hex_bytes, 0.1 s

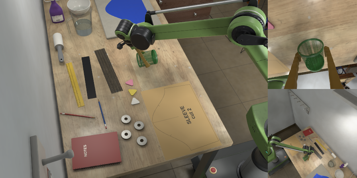R 59 1123 1058, 40 91 11, -28 0 96, 87. Camera 1163, 0 80 60, 100 0 0

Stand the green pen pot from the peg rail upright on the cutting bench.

7DE8027BA7FD87280183F
